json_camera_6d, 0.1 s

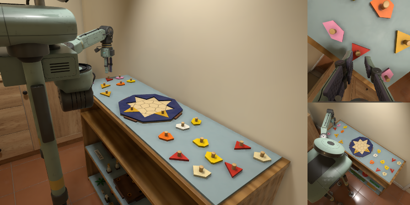R -309 -221 1377, -5 91 40, -22 38 -90, 26. Base. Camera 457, 5 -91 -41
{"arm": {"position": [-0.309, -0.221, 1.377], "rotation": [0.974, 0.130, -0.185, -0.222, 0.384, -0.897], "gripper": 0.026}, "base": [0.000, 0.000, 0.000]}

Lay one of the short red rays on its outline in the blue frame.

{"arm": {"position": [-0.309, -0.214, 1.381], "rotation": [0.974, 0.131, -0.183, -0.221, 0.386, -0.896], "gripper": 0.026}, "base": [0.000, 0.000, 0.000]}
